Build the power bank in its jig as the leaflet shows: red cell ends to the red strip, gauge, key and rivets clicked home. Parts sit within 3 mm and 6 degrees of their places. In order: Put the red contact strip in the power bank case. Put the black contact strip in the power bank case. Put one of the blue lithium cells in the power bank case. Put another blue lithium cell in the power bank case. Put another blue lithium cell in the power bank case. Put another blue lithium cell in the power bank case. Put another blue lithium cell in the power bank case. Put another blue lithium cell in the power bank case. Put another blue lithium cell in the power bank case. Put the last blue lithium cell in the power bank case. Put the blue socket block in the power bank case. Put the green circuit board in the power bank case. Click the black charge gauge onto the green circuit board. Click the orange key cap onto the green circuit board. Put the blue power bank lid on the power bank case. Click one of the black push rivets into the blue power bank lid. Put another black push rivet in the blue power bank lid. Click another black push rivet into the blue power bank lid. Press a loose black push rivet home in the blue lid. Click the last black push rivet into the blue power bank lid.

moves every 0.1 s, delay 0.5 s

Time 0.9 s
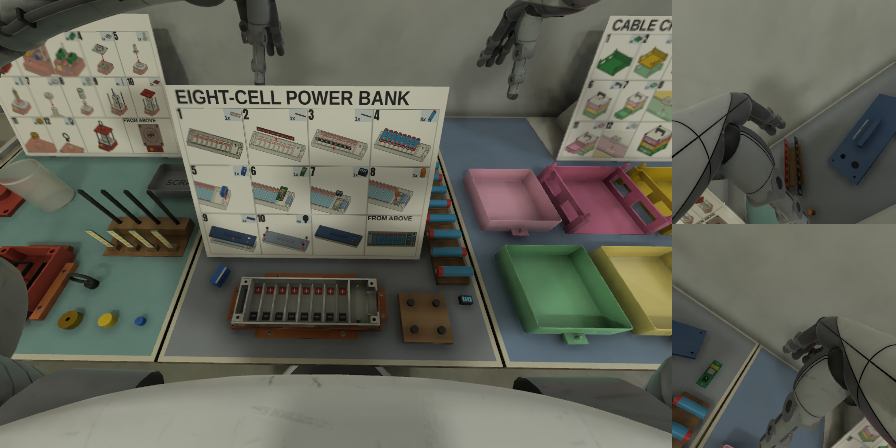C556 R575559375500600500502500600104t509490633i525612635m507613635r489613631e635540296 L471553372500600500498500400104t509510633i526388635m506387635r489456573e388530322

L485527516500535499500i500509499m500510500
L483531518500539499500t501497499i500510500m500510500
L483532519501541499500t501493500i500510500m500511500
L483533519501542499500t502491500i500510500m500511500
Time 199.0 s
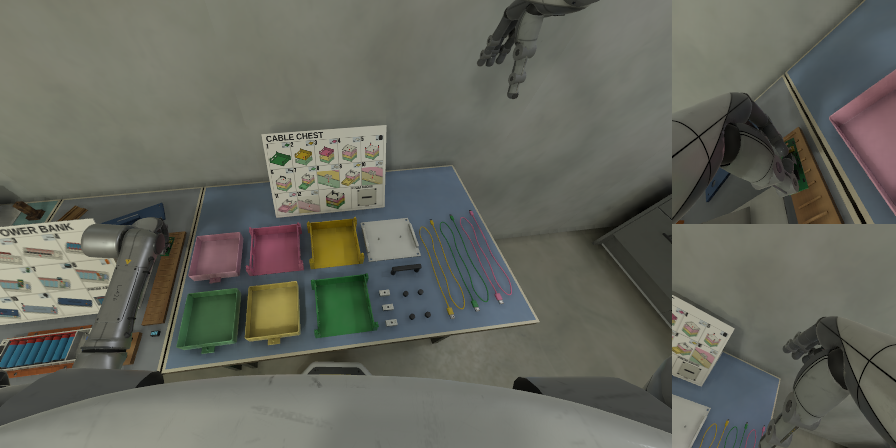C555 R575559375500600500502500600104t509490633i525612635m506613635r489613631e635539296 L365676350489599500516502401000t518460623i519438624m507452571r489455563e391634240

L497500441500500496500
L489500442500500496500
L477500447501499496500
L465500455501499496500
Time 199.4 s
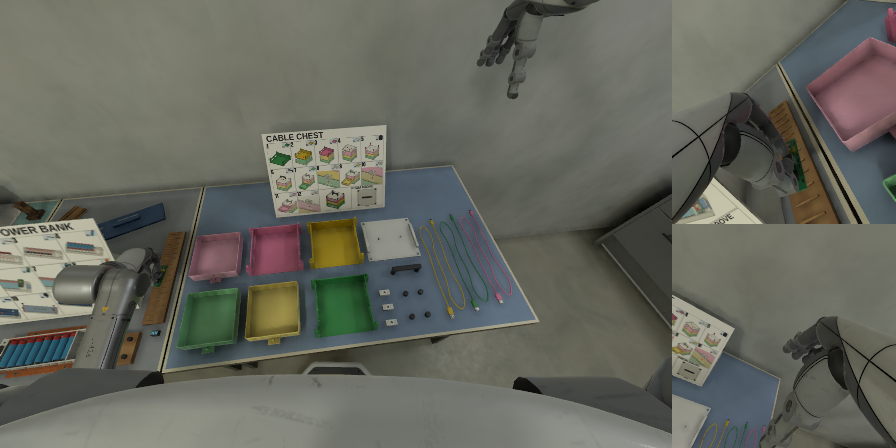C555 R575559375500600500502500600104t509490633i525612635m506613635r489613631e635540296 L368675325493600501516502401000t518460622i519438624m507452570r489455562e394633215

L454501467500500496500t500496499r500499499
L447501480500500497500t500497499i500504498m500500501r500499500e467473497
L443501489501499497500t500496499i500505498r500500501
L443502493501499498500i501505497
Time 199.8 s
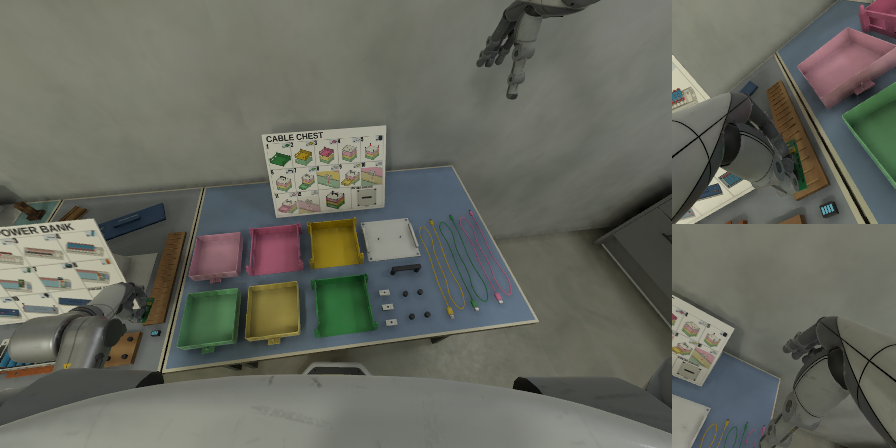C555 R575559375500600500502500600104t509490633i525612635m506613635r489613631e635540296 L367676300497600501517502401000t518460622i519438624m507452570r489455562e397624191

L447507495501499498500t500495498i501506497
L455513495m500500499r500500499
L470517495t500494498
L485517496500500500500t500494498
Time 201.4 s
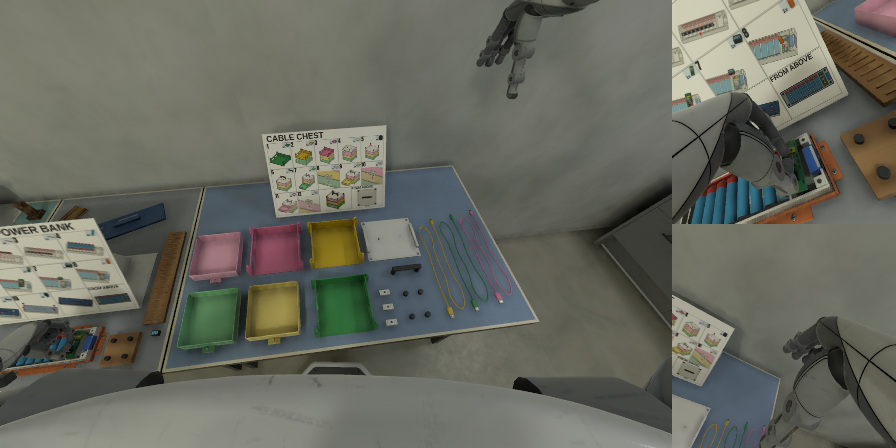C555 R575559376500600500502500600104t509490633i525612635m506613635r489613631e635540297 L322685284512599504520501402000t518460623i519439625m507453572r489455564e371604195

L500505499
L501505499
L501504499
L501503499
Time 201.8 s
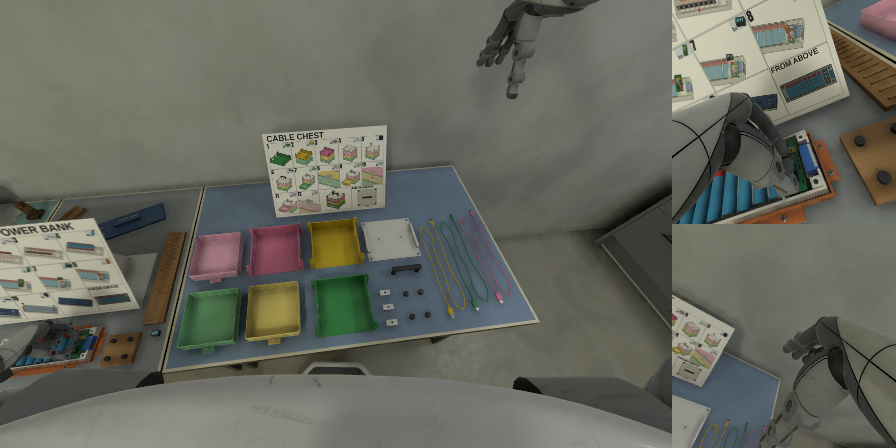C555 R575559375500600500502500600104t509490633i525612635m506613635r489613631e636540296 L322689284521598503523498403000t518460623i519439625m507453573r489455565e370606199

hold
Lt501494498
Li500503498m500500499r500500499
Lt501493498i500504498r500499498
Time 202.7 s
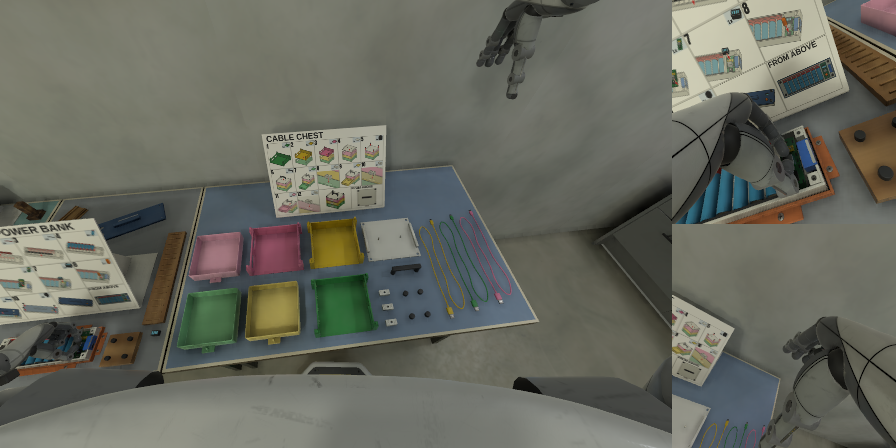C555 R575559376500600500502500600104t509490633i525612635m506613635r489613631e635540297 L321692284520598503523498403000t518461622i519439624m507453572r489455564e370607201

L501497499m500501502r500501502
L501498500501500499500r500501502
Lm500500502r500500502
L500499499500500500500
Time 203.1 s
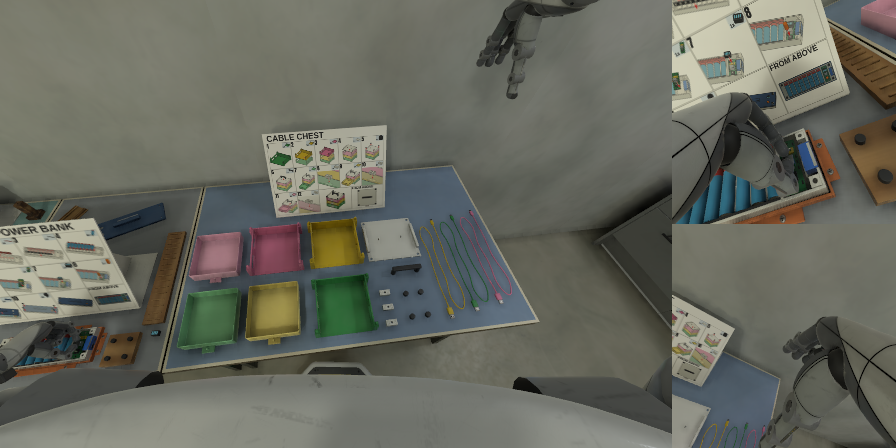C555 R575559376500600500502500600104t509490633i525612635m506613635r489613631e636540296 L322690284520598503523498403000t518461623i519439624m507452570r489454562e370606199

hold
hold
L501499499502499500500
L500500498504499500500
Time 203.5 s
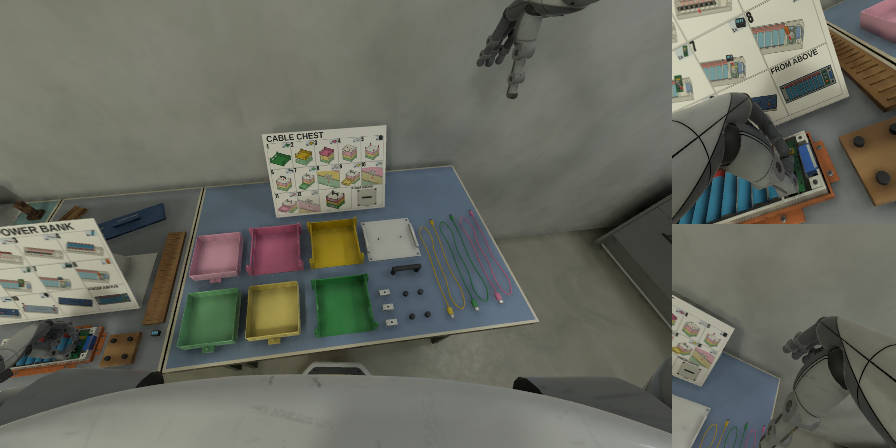C555 R575559376500600500502500600104t509490633i525612635m506613635r489613631e635540297 L322689284521598503523499403000t518460622i519439625m507453572r489455564e370605199

L500500497505499499500
L501500498505498499500
L501500498505498499500
L500500498504499499500
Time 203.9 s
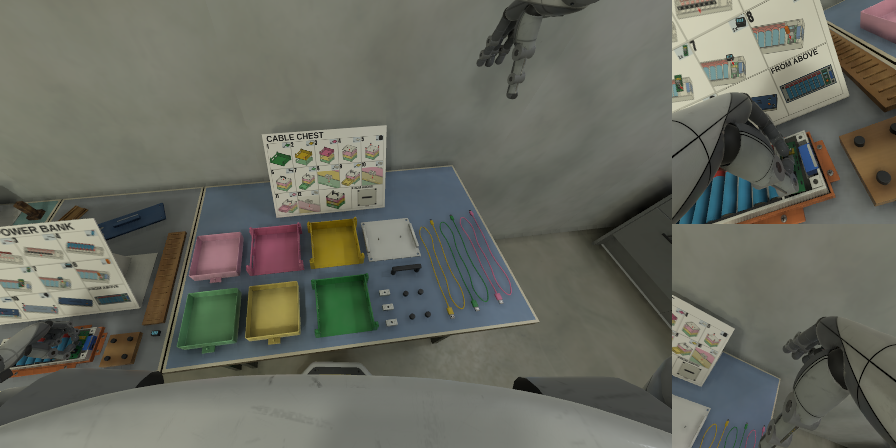C555 R575559376500600500502500600104t509490633i525612635m506613635r489613631e636540296 L322689284521598504523499403000t518460622i519439625m507453573r489455565e370605199

L501500498503499500500
hold
L500499499500500500500
hold
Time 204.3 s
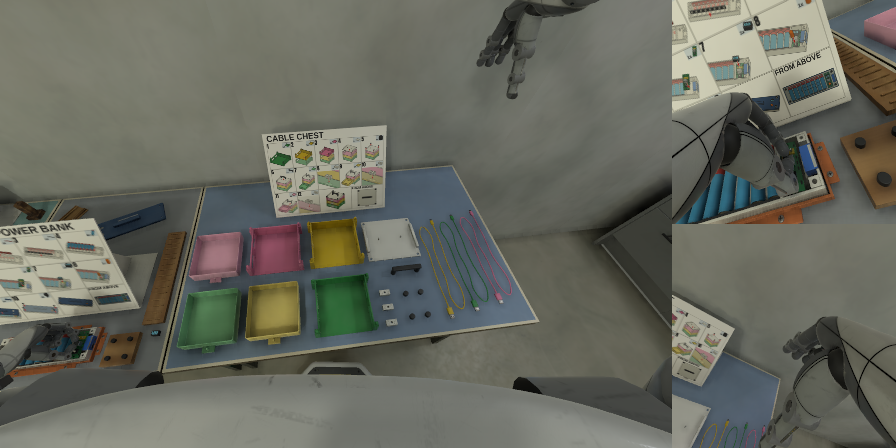C555 R575559376500600500502500600104t509490633i525612635m506613635r489613631e636540297 L322689284522597511525505403000t518460622i519439625m507453573r489455565e372607198

hold
L501500499
L501501500
L501502500
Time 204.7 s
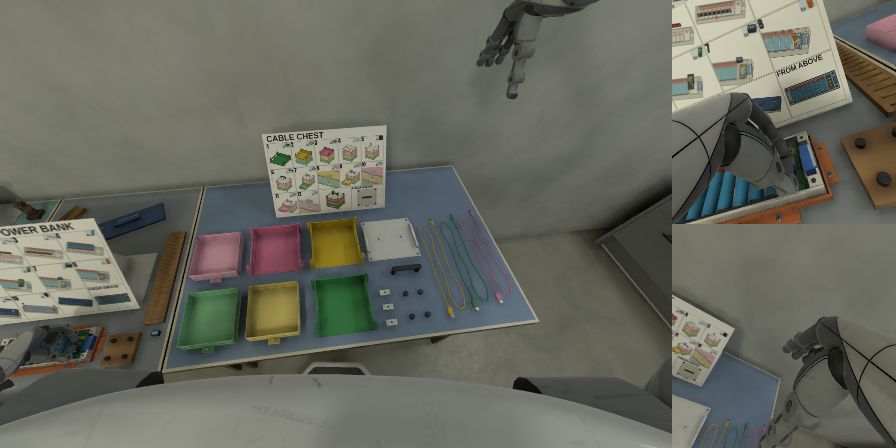C555 R575559376500600500502500600104t509490633i525612635m506613635r489613631e636540297 L322689284522596515526509404000t518460622i519439625m507453573r489455565e374609197

L501502499
L501503499
L500503499
L500503499
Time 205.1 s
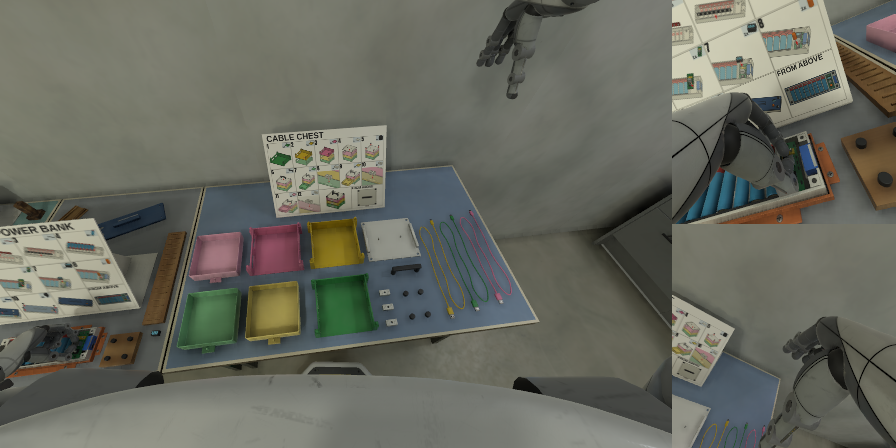C555 R575559376500600500502500600104t509490633i525612635m506613635r489613631e636540297 L322690284522596514526508404000t518460622i519439625m507453573r489455565e373609198

L501503499
hold
hold
Lt500498499i500502499
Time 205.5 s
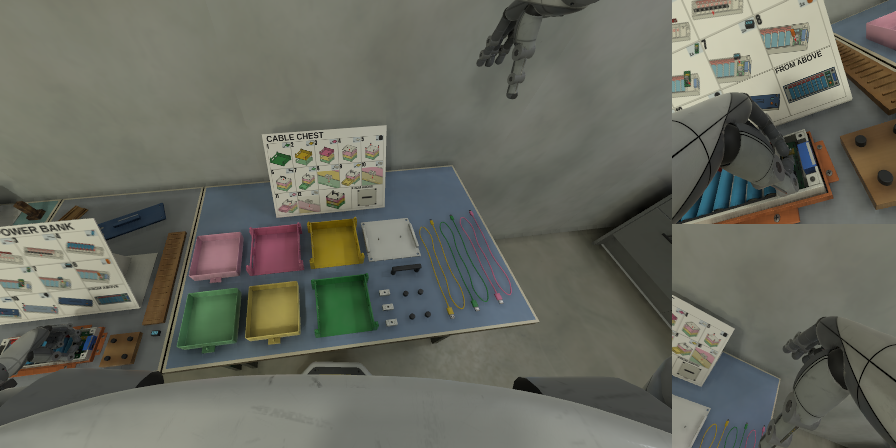C555 R575559376500600500502500600104t509490633i525612635m506613635r489613631e636540297 L322691284522596514526508404000t518460622i519439625m507453573r489455565e374610198

Lt500501500i500501500
Li500499500
Lt500501500
Lt500502500i500498500
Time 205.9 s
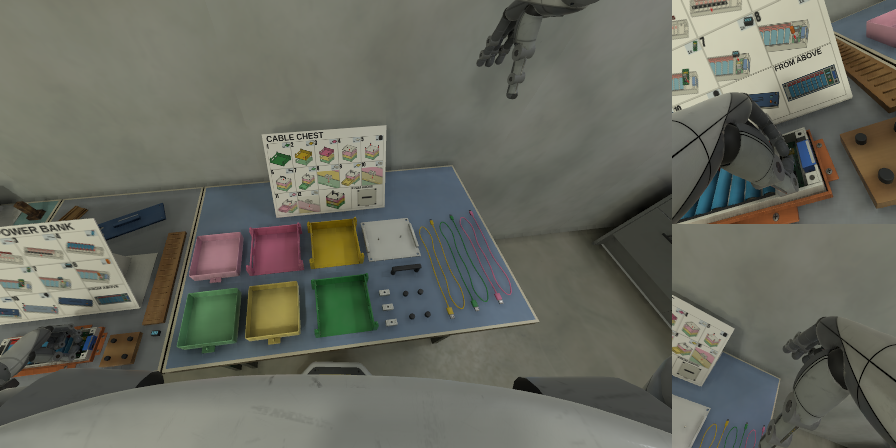C555 R575559376500600500502500600104t509490633i525612635m506613635r489613631e635540297 L321692284522596514526508404000t518460622i519438625m507453573r489455565e373610199

Li500498500
Lt499507500i500495500
Lt499508500i499495499m500500503r500501503
Lt499508500i499497499m500500505r500501505
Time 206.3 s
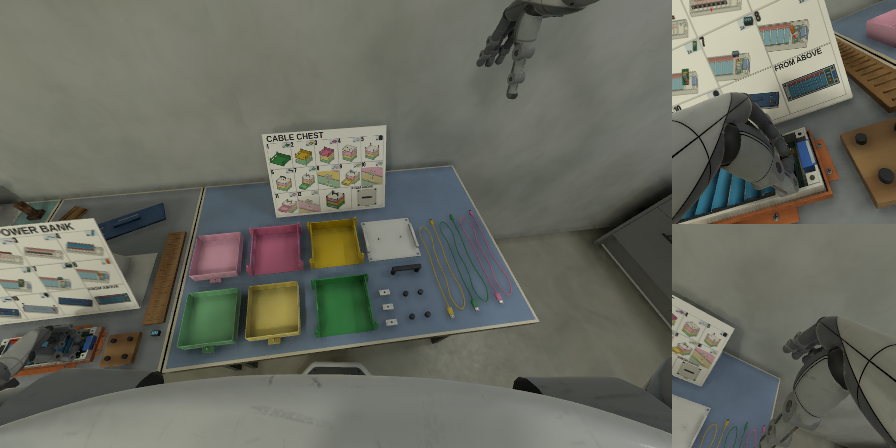C555 R575559376500600500502500600104t509490633i525612635m506613635r489613631e635540297 L321692284522597514526508404000t518460622i519438625m507453573r489455565e373610199

Lt499507500m499500505
L501497498r500500503
L501490498t499504501m500500502
L503482499t500501501
L508475500500501501500t501497500m500500501
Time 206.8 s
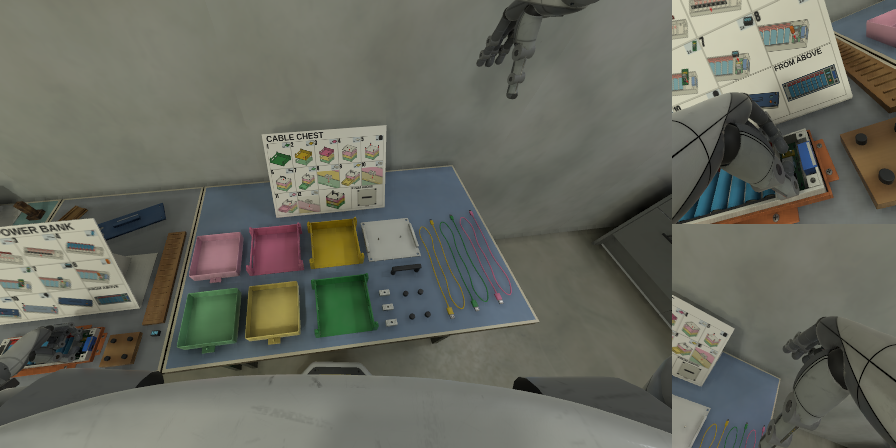C555 R575559376500600500502500600104t509490633i525612635m506613635r489613631e635540296 L321692284522597514526508404005t517464622i519433624m507453574r489455566e373610199

L520474502498502504500t501496500
L537477505496503507500
L550484507496504509500e520502476
L556491508496505510500t500499500e530516481
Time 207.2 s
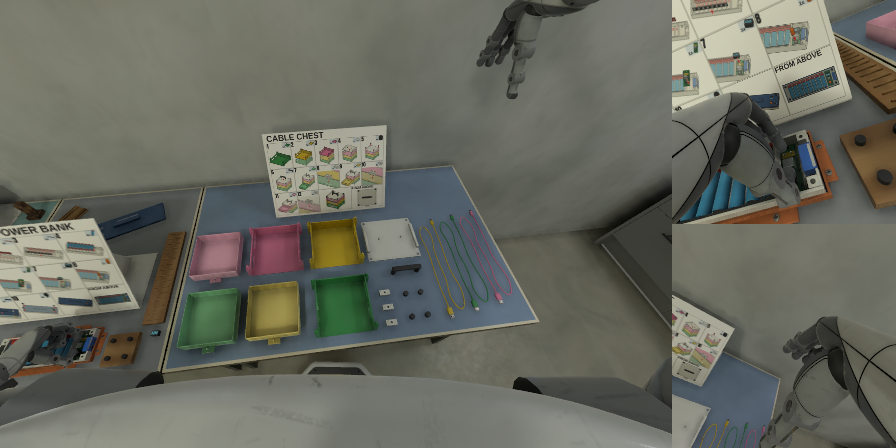C555 R575559376500600500502500600104t509490633i525612635m506613635r489613631e636540296 L322690284522597514526508404012t516470622i518432624m507453579r489456571e373609198

L557496508496505511500
L557500508496505511500
L553503508496504510500
L547506507496504509500
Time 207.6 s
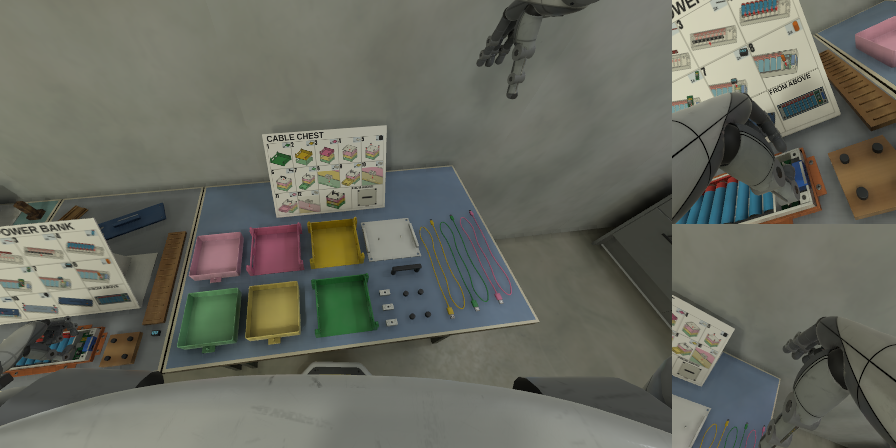C555 R575559376500600500502500600104t509490633i525612635m506613635r489613631e636540297 L330681285517598510523506403008t517467622i518432624m507453580r489456571e375603189

L537509505497504507500
L523511503499503504500
L511510500499501502500
L504505499
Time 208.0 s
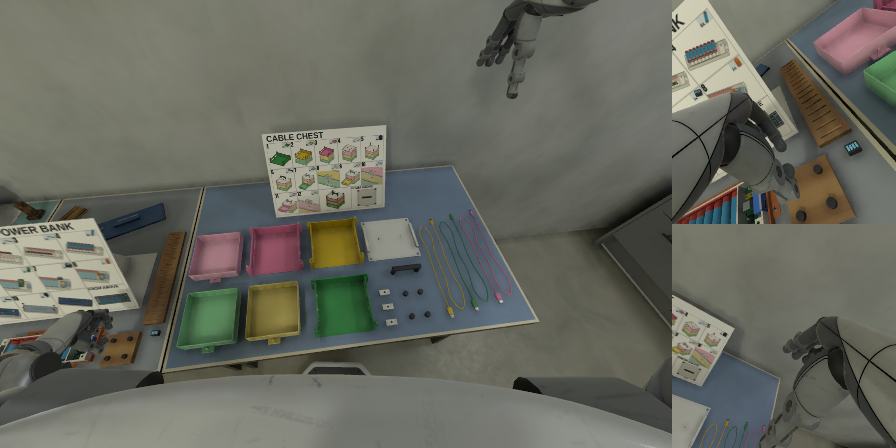C555 R575559376500600500502500600104t509490633i525612635m506613635r489613631e635540297 L353678288501600503516503401007t517466622i518432624m507453580r489456571e389612182

hold
hold
hold
hold
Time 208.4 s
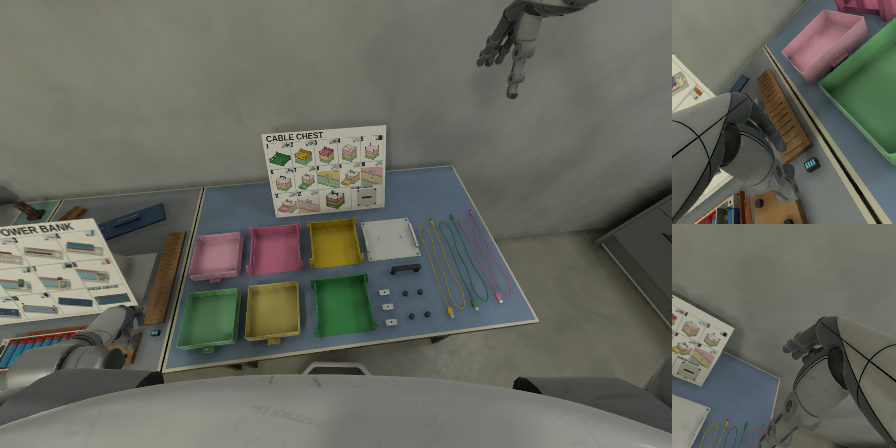C555 R575559376500600500502500600104t509490633i525612635m506613635r489613631e635540297 L368681290490600499511500401007t517466622i518432624m507453580r489456571e401621183

hold
L499500500
hold
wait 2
L499509500501501500500t500501500i500499500
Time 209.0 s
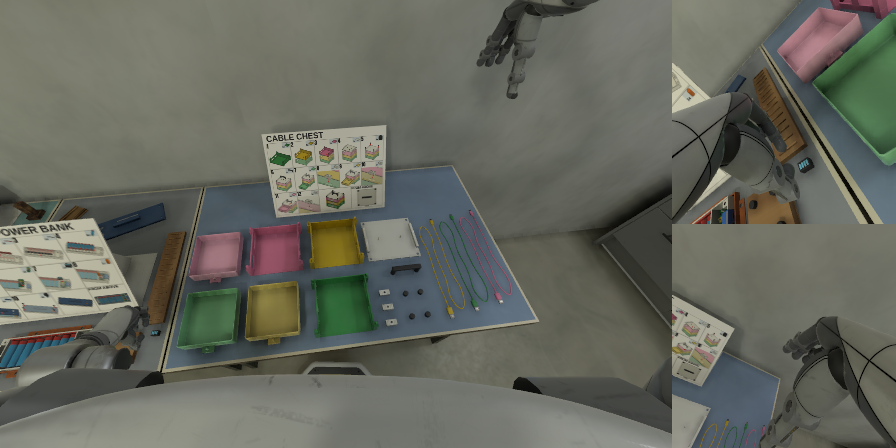C555 R575559376500600500502500600104t509490633i525612635m506613635r489613631e635540297 L369683290489599498510500401007t517466622i518432624m507453580r489456571e402622183

L499517502
L499520502
L500520501t500501500
L500516500
L500511499
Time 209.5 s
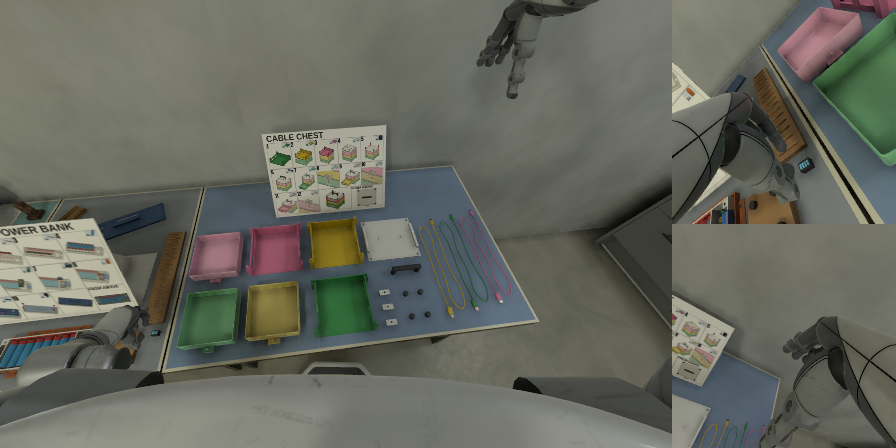C555 R575559376500600500502500600104t509490633i525612635m506613635r489613631e635540297 L369683290489599498510500401007t517466622i518432624m507453580r489456571e402622184

hold
L500501499
L500500499
hold
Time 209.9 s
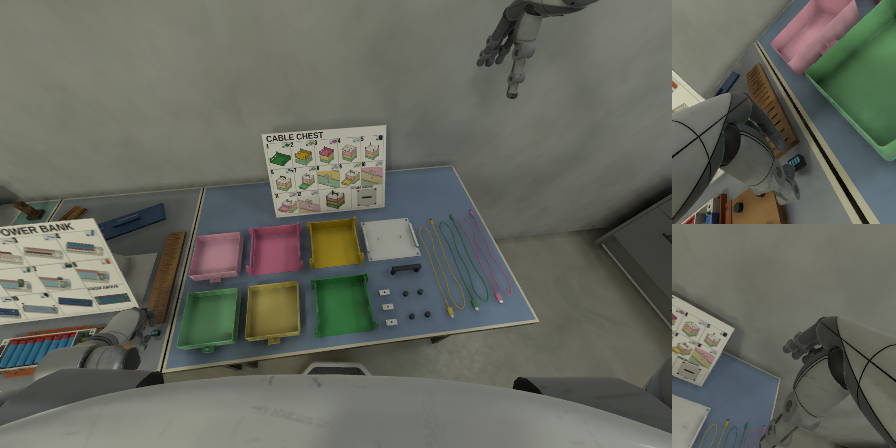C555 R575559376500600500502500600104t509490633i525612635m506613635r489613631e635540297 L369692291489599499510500400009t517467622i518431624m507453580r489456571e403624186

L500500499500501499500t500498500i499502500
Lt501495500i500505500
L499499499500500500500
Lt501495500i501505500
Lt501495500i501505500
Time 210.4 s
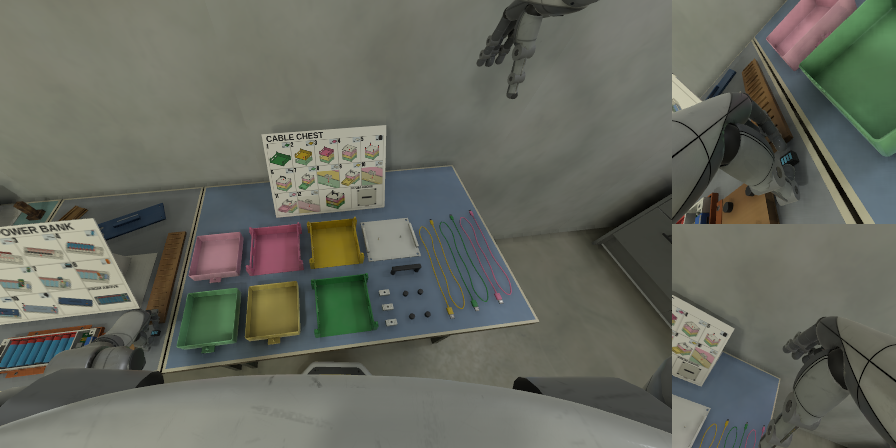C555 R575559376500600500502500600104t509490633i525612635m506613635r489613631e635540297 L369695291489599499510500400009t517468622i518431624m507453580r489456571e404625187

Lt501495500i501505500
Lt500498499i500502498
Lt500496498i500504497m500500497r500500497
hold
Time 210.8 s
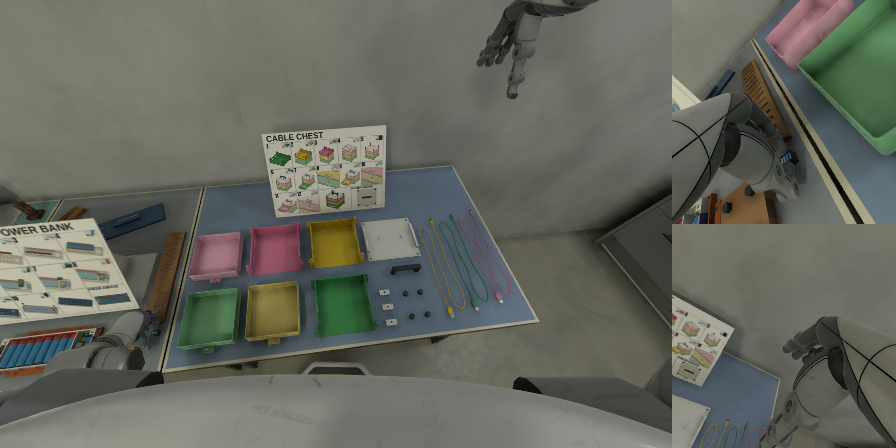C555 R575559376500600500502500600104t509490633i525612635m506613635r489613631e635540297 L369695291490599499509500400003t517464622i518435624m507453580r489456571e403625187

Lt501495498i501505498m500500496r500500497
Lm500500497r500500497
Lm500500497r500500497
Lm500500497r500500497
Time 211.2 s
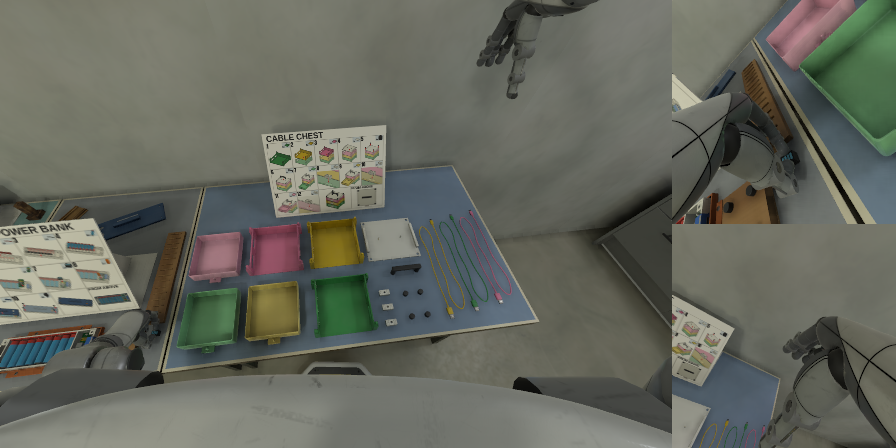C555 R575559376500600500502500600104t509490633i525612635m506613635r489613631e635540297 L369694291490599499509500400000t518461623i519437624m507453580r489456571e403625187

L500499499
L500494499m500499497r500499498
L500487499e500499499
L498480499
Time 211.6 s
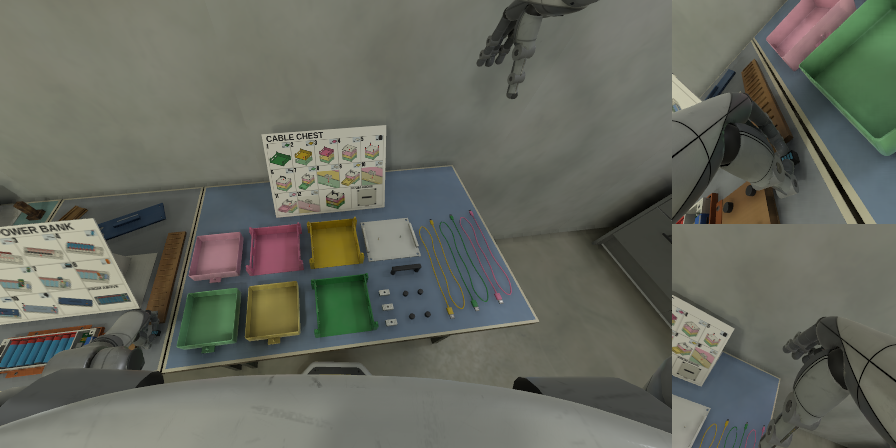C555 R575559376500600500502500600104t509490633i525612635m506613635r489613631e635540297 L369694291490599499509500400000t518461622i519437623m507453576r489456568e403625187

L493476499
L479474498501499498500
L463474496501498496500
L449480495501497495500
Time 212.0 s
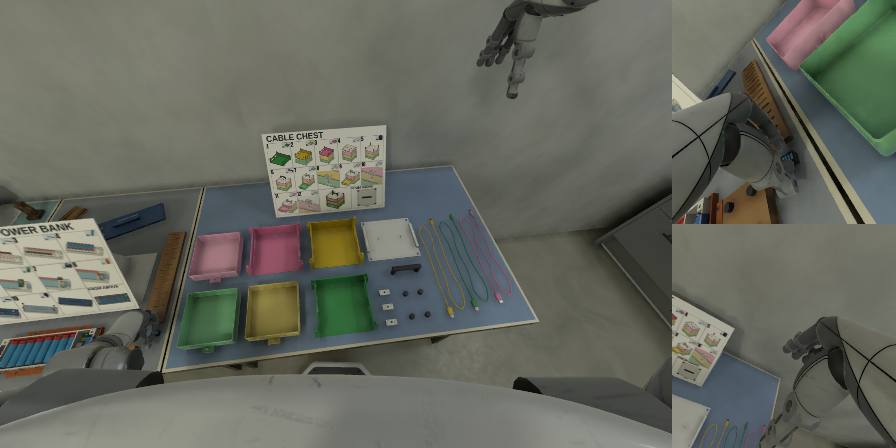C555 R575559376500600500502500600104t509490633i525612635m506613635r489613631e635540297 L369694291490599499509500400000t518461622i519437624m507453572r489456564e403624186

L442489495501496494500
L440496494502497494500e462475511
L441500494502497495500e466478514
L446505495502497496500
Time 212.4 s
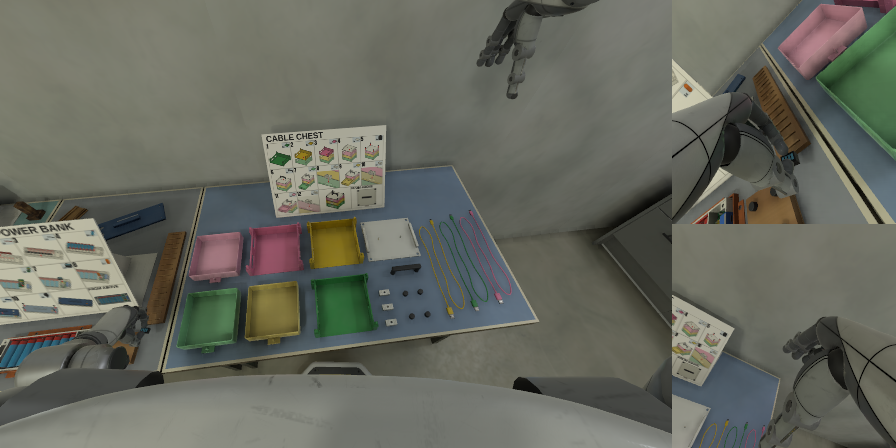C555 R575559376500600500502500600104t509490633i525612635m506613635r489613631e635540297 L365684291490600500510501400000t518461622i519437624m507452571r489455563e398621185

L453510495502497497500
L469513496501498498500
L484514497500498499500
L495508499500499500500
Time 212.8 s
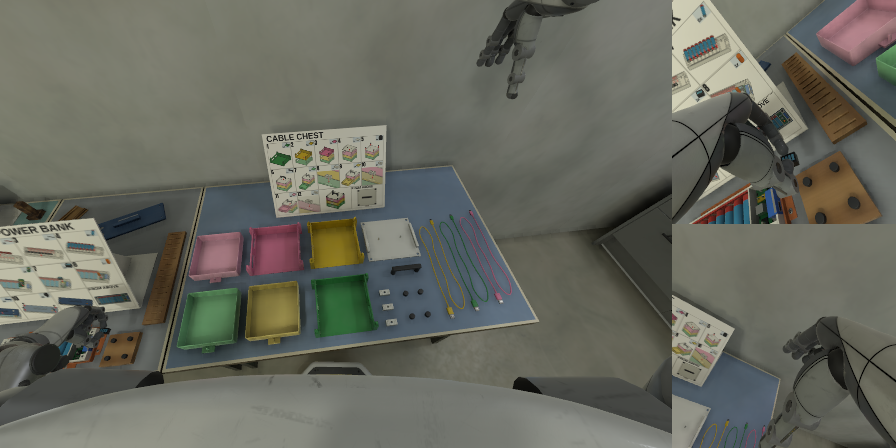C555 R575559376500600500502500600104t509490633i525612635m506613635r489613631e636540297 L342679289499600501514501401000t518461622i519437624m507452571r489455563e381609187

hold
L502499499
hold
hold
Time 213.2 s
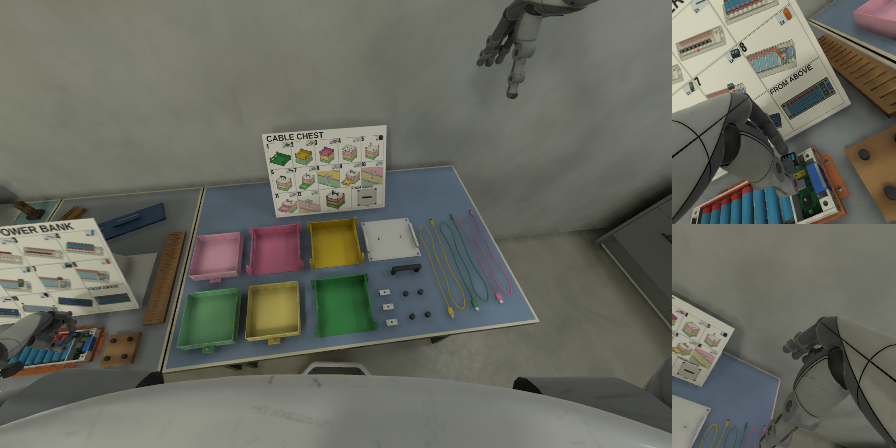C555 R575559376500600500502500600104t509490633i525612635m506613635r489613631e636540296 L322683288505600503518502402000t518461622i519437624m507452571r489455563e370603195

L500499499
L500502499501499498500
L500506498502498494500
L500509498502497492500
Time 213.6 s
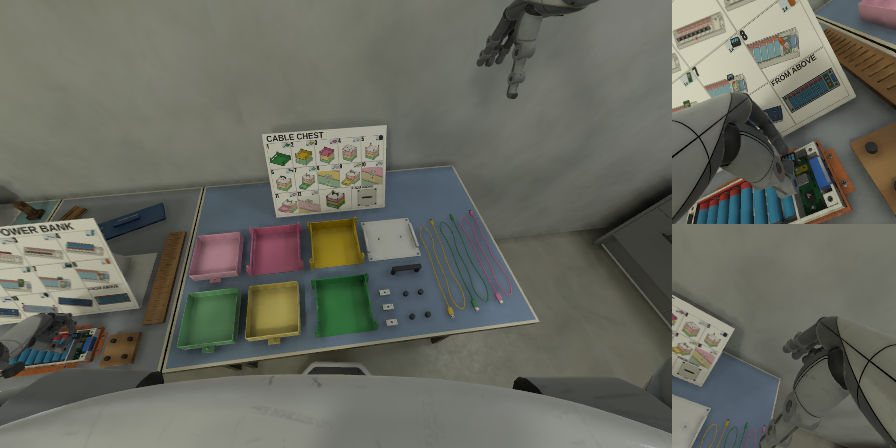C555 R575559376500600500502500600104t509490633i525612635m506613635r489613631e636540296 L321685288505600503519502402000t518461622i519437624m507452571r489455563e370604196

L499510498502497493500
L499509497502498495500
L500506498501499497500
L501503499
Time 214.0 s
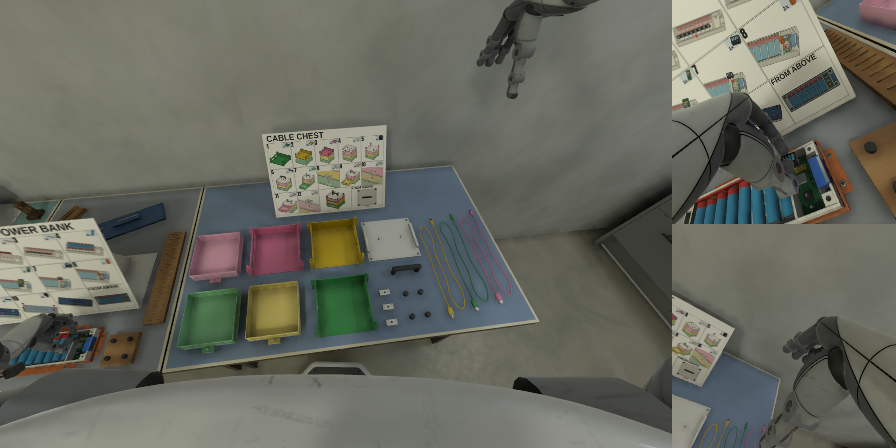C555 R575559376500600500502500600104t509490633i525612635m506613635r489613631e635540297 L321686288507600504520503402000t518461622i519437624m507452571r489455563e370604197

hold
L501502499
L500500499
hold
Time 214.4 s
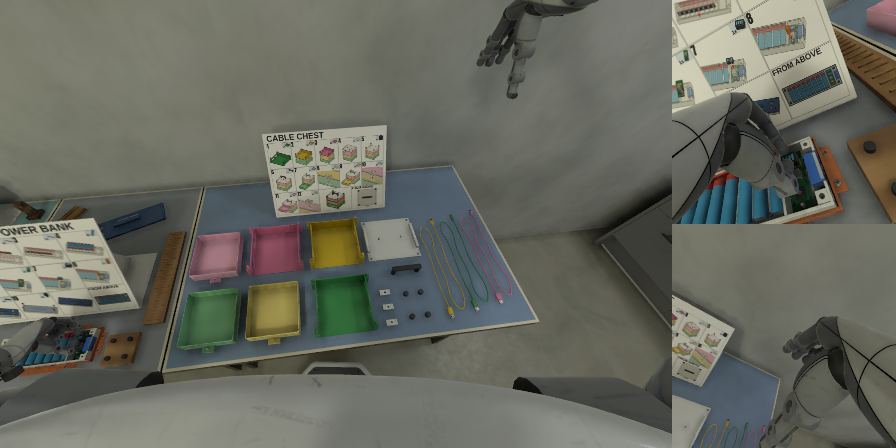C555 R575559376500600500502500600104t509490633i525612635m506613635r489613631e636540296 L321690288517598508524504403000t518461622i519437624m507452571r489455563e370606200

L501501499t501492498i501507498
L501503499t501489496i501509496m500500499r500499499
L500506499t501489496m500500498r500499498
L500508499t501489496i501510496
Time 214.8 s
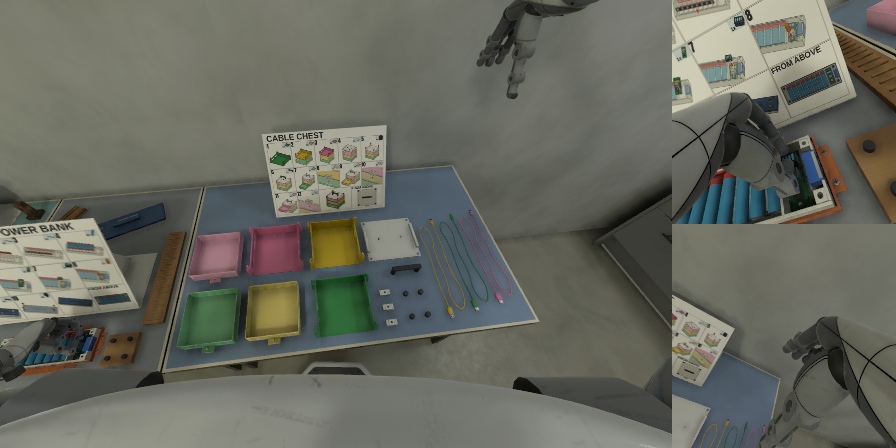C555 R575559376500600500502500600104t509490633i525612635m506613635r489613631e636540296 L321691288517598507524503403000t518461622i519437623m507452571r489455563e370607201

L501508499
hold
hold
hold
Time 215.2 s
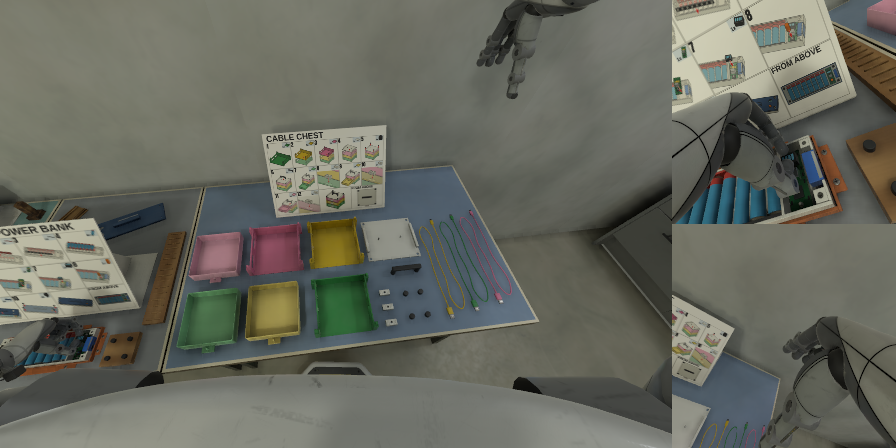C555 R575559376500600500502500600104t509490633i525612635m506613635r489613631e635540297 L320692288517598508524503403000t518461622i519437624m507452570r489454562e370607201

L501503498t501494499i501505499
L501499498t500499500i500501500
L501498499t500501500i500499500
hold
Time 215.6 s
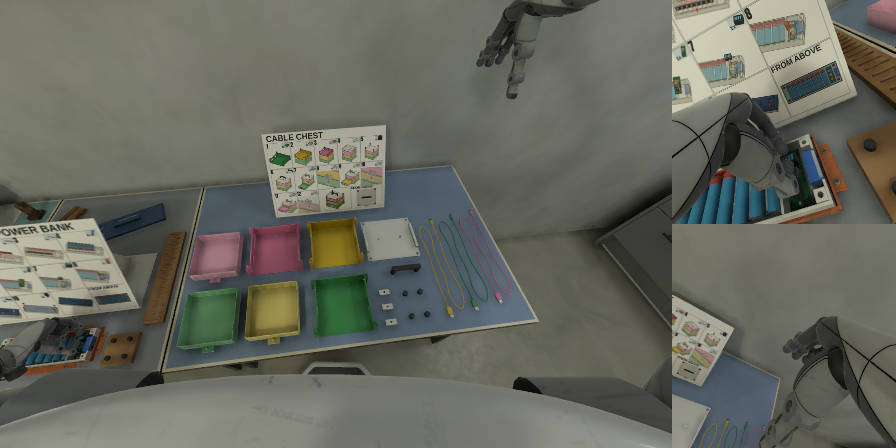C555 R575559376500600500502500600104t509490633i525612635m506613635r489613631e635540297 L320692288517598508524504403001t518462622i519437623m507452569r489454561e369607202

Lt500502500i500498500
Li500498500m500501503r500501503
Lm500500506r500501506
Lt500501500m500501508r500502507
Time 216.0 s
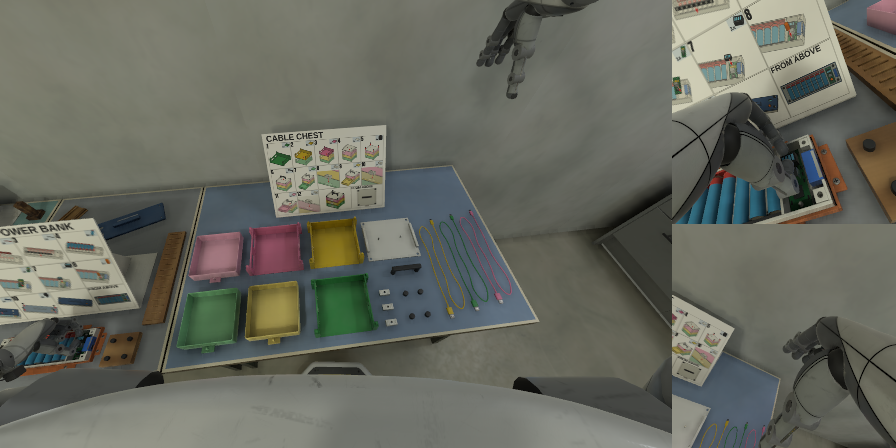C555 R575559376500600500502500600104t509490633i525612635m506613635r489613631e635540297 L321691287517598507524503403001t518462622i519437624m507452569r489454561e370607201

L500498499i500499500m500500507r500501506
L500493499m500500505r500501504
L500487499500500501500
L501484499498500505500
